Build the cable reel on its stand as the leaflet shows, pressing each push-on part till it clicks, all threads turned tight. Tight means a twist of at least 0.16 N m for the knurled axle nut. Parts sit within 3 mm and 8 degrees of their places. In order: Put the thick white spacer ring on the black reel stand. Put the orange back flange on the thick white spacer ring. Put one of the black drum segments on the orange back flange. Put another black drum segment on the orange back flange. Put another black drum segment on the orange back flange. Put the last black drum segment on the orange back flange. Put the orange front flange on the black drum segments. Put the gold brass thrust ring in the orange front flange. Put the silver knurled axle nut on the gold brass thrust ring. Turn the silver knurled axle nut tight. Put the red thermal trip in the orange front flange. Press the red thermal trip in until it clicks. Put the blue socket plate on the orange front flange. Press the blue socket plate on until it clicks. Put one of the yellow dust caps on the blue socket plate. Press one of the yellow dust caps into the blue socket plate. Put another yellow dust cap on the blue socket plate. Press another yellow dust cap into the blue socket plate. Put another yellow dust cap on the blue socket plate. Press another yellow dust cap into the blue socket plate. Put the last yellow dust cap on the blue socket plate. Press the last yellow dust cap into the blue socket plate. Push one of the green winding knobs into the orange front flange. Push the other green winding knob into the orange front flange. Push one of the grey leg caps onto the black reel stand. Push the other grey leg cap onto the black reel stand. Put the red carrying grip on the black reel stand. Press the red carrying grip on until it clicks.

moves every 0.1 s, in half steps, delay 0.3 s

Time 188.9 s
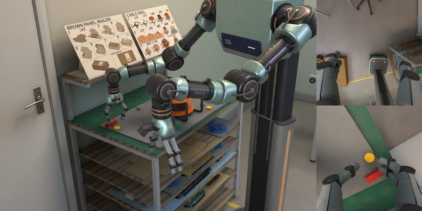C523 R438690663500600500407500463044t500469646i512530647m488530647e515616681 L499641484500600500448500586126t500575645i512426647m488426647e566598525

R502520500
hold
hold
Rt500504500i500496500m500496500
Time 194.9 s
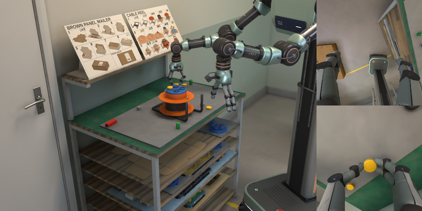C523 R523686779500600500402500480023t500480645i512519646m488520646e601610778 L562640592500600500463500593126t500575645i512426647m488426647e635598620

R501450426500464502500
R501436402500454502500
R501430390500450500500
R497428388500448500500
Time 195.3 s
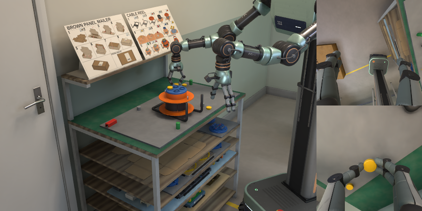C523 R523684777500600500403500475023t500480645i512519646m488520646e601611777 L562641592500600500463500593126t500575645i512426647m488426647e635598620

R497430390500448500500
R497432386498446500500
R497438386498448500500
R497450384500448500500
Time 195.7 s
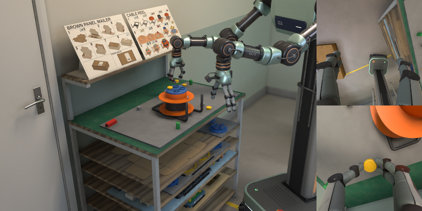C523 R522671755499600500418499443023t500480645i512519646m488520646e602613768 L562641592500600500463500593126t500575645i512426647m488426647e635598620

R498464374500446500500
R498482370498446500500t500516494i500486495
R498498378498450502500
R499516406498460502500
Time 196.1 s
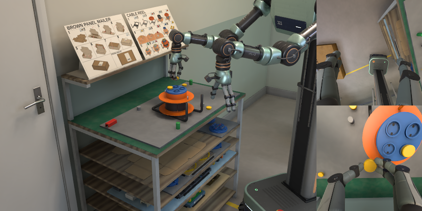C523 R521658731499600499445499416023t500480645i512519646m488520646e598611752 L562641592500600500463500593126t500575645i512426647m488426647e635598620

R501528440500472500500
R502520474500484500500
hold
R504498502
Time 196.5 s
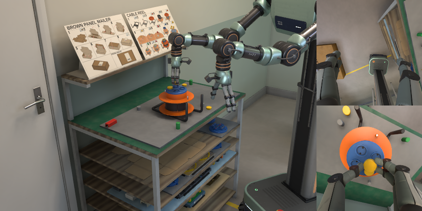C523 R520658706499600498479498402023t500480645i512519646m488520646e595604735 L562641591500600500463500593126t500575645i512426647m488426647e635598620

R504498502
hold
hold
hold
